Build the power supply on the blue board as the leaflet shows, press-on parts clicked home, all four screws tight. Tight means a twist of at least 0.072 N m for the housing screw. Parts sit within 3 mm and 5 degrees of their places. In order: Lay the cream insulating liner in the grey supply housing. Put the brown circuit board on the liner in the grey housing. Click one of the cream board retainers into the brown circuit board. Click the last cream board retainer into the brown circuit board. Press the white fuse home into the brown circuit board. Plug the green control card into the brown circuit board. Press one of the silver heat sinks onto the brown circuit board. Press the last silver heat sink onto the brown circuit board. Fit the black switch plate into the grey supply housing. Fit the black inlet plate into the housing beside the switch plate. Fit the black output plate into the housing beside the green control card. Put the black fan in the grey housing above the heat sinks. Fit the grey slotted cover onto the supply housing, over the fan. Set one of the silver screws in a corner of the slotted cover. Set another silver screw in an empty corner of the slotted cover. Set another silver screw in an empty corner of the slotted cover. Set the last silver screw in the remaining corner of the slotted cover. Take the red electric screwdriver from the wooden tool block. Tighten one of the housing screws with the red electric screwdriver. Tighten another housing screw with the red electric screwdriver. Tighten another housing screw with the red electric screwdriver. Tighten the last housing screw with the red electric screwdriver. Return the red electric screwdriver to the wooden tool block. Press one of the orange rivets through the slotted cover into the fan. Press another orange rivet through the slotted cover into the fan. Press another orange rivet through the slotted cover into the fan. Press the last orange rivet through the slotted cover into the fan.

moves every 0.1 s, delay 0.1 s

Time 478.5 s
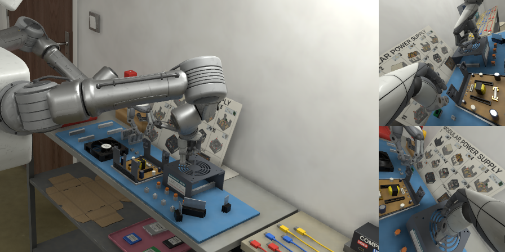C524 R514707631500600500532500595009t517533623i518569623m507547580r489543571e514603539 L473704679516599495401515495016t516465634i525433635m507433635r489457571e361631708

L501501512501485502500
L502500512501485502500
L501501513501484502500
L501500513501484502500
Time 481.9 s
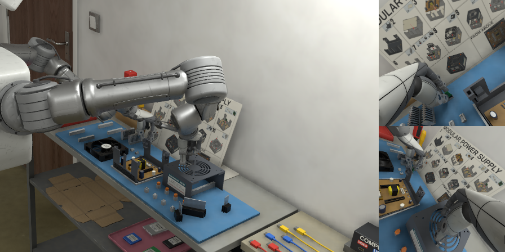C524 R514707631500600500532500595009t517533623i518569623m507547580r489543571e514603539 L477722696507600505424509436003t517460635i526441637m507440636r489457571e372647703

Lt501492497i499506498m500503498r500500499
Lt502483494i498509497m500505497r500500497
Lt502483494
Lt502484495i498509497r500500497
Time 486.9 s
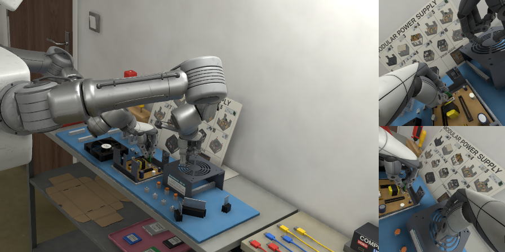C524 R514707631500600500532500595009t517533623i518569623m507547580r489543571e514603539 L481717658512599509428515432000t517458634i527443636m507441635r489453560e390652693

L498504500
L498503500
Lt503485494i496511495m499506497
Lt503483494i496513495m499507497
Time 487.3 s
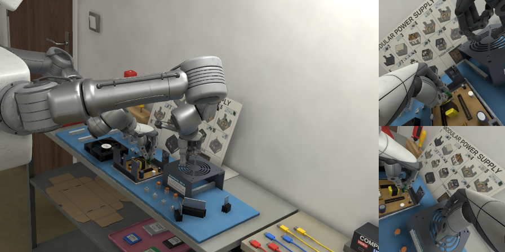C524 R514707631500600500532500595009t517533623i518569623m507547580r489543571e514603539 L481718658511599509427514433000t517457634i527443636m507441635r489453560e390652693

Lt503481493i495514494m499508496
Lt504477490i495516493m499511495
L499503500t504471486i494519491m499513493
L499505500t504471486m499513493
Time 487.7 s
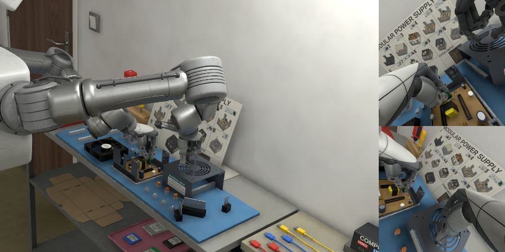C524 R514707631500600500532500595009t517533623i518569623m507547580r489543571e514603539 L481718658511599509427514433000t517457634i526442636m506441635r489453560e390652693

L498507500t504471486e501502499
L498509499t504471486i493519491
L498510499t504472487i493520491m500514493
L498510499t504472487
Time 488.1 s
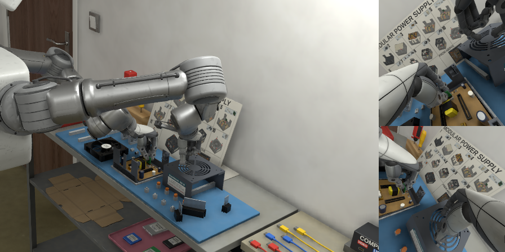C524 R514707631500600500532500595009t517533623i518569623m507547580r489543571e514603539 L481719658512599509427515433000t518456634i528443636m506441635r489453560e391652693

L497509499t504472487i494521490
L497508499t504473487
Lt504473488m498514493
Lt503472487i497520491m498515492
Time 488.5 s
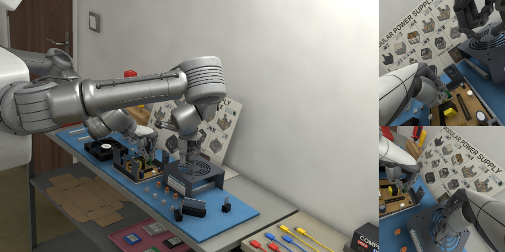C524 R514707631500600500532500595009t517533623i518569623m507547580r489543571e514603539 L481720658512599509427515433000t518455633i524441637m507441635r489453560e391653693

L497507499t503472486
L497503499t503473487
L498498498t503473487i492518492
L498497498t503473487
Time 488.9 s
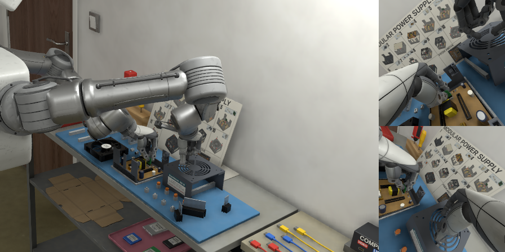C524 R514707631500600500532500595009t517533623i518569623m507547580r489543571e514603539 L481720658511599509427514433000t518455633i530442636m506441636r489453560e391653693

Lt503473487i493519492
Lt503476489i497519492m500514492
Lt503473487i495520491m500516491
Lt502479491i491515494m500512494
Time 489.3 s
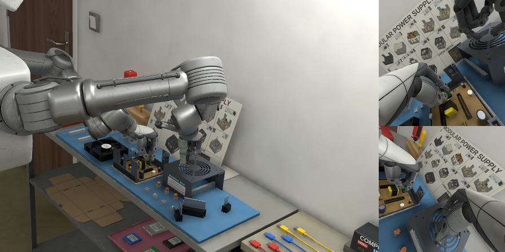C524 R514707631500600500532500595009t517533623i518569623m507547580r489543571e514603539 L481720658511599509427514433000t518455633i531443636m506441636r489453560e390653693

Lt501492497i496504498m500504498
Lt500500499i500499500m499500500
Lt500501500i502500500m499500500
Lm499500499
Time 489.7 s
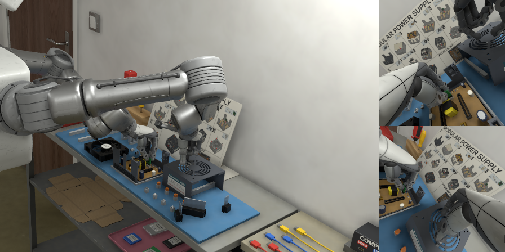C524 R514707631500600500532500595009t517533623i518569623m507547580r489543571e514603539 L481720658511599509427514433000t518455633i529440637m506439636r489453560e391653693

Lt500502500i500500499m500500499
Lt499503500i500498499m500498499
Lt499504500
Lt499505501
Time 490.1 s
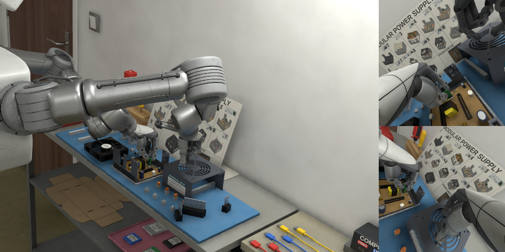C524 R514707631500600500532500595009t517533623i518569623m507547580r489543571e514603539 L481720658511599509427514433001t518456633i530439636m506437636r489453560e391653693

L498496499499501501500
L498494499498501502500t499506502i500501500m500501500
L499493499498501503500m500502500
L499494499498502503500t499505501
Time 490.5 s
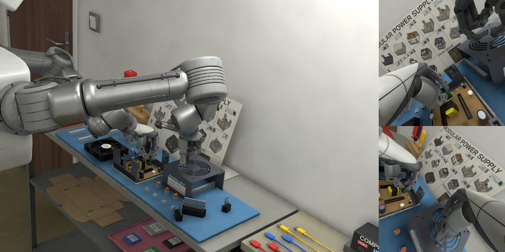C524 R514707631500600500532500595009t517533623i518569623m507547580r489543571e514603539 L481719658510599508427512433004t517457633i530438636m506437636r489453560e390652693

Lt499504501
L498498500
Lt500501500
Lt500499500
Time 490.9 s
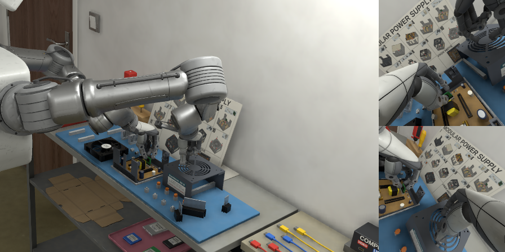C524 R514707631500600500532500595009t517533623i518569623m507547580r489543571e514603539 L481717657507600506425509434007t516462634i530438636m506438636r489453560e391650694

Lt500499500i495505499m501502499r500503511
L499499500t501497501i495507500m501505500
Lt501496501
Lt501496500i499502499m500505500
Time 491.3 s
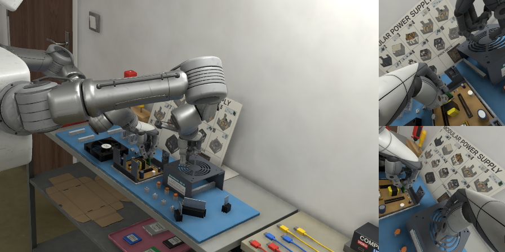C524 R514707631500600500532500595009t517533623i518569623m507547580r489543571e514603539 L481717658507600506425509434002t517460635i526443637m507441635r489456570e391650694

Lt501494500
L499502500t501493497i499506498m500503498r500500499
L499504500t501491497i499503498m500503498r500500498
L498506500t501492497i499506498m500503499r500500497e501501499
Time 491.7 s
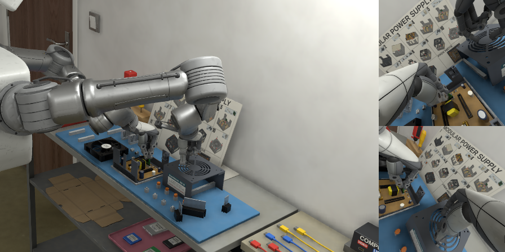C524 R514707631500600500532500595009t517533623i518569623m507547580r489543571e514603539 L481717658507600506425509434000t517457635i525447635m507446634r489456571e391650694

L498507500t501492498
L498509501r500500498
L498510501t501491497m500501500
L498510500t501491497
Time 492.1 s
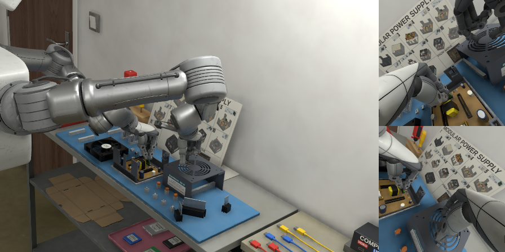C524 R513706631500600500532500595009t517533623i518569623m507547580r489543571e514603539 L481718658508600506425510434000t517457635i526448635m507447634r489456568e391650694

L498510500
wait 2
L498504500t500496499i499502499
L498497500t500499500i500499500m500501500
L498485500t500501500m500499500
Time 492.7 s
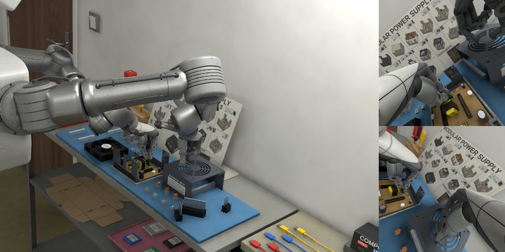C524 R514707631500600500532500595009t517533623i518569623m507547580r489543571e514603539 L481718657508600506425509434000t517457634i526448635m507447634r489456567e391650694

L498472500t500501500e502481504
L498463499t500503499i501493501m500495500r500500501
L498463499t499505499i501487501m500491500r500500503
L499476500i501489502m500491501
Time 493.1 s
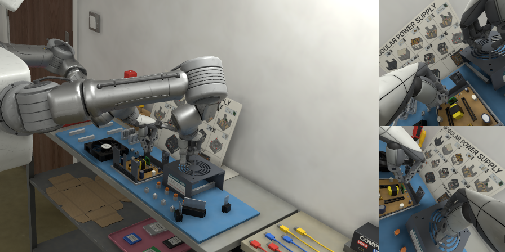C524 R514707631500600500532500595009t517533623i518569623m507547580r489543571e514603539 L481709658507600506425509434000t517460635i525449635m507445634r489456568e391644695

Lt500502500i500494499
L499499500t500499500i500496499r500500501
hold
Li500497500
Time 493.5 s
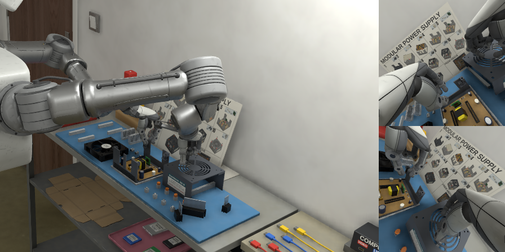C524 R514707631500600500532500595009t517533623i518569623m507547580r489543571e514603539 L481703658507600506425509434010t516464634i526439635m507436635r489456570e391640696

Lt499505501i500492502m499503497
Lt497519503i499477504m499514484
Lt495532502i495463502m499519464
Lt493540498i491462497m499512454
